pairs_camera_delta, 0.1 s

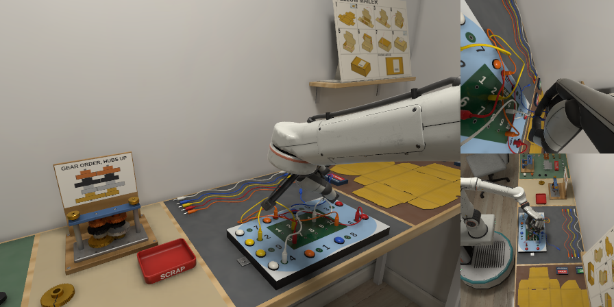R 247 100 710, 71 57 43, -24 -37 90, 0, tips 25 53 155, 26 77 157, 9 64 89, -14 61 79, -31 59 72. Base. Camera 419, -3 -95 -31

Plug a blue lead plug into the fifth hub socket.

position x=+2 y=+23 z=+9 rotation rx=+1.8 ry=+1.9 rz=-4.3 grip=+1 thumb thumb_x=+1 thumb_y=+5 thumb_z=-3 index index_x=+1 index_y=-6 index_z=-3 middle middle_x=+0 middle_y=+0 middle_z=+0 ring ring_x=-1 ring_y=+0 ring_z=+0 little little_x=+1 little_y=+0 little_z=+0 | base forward=+0 left=+0 turn_left=+0.0
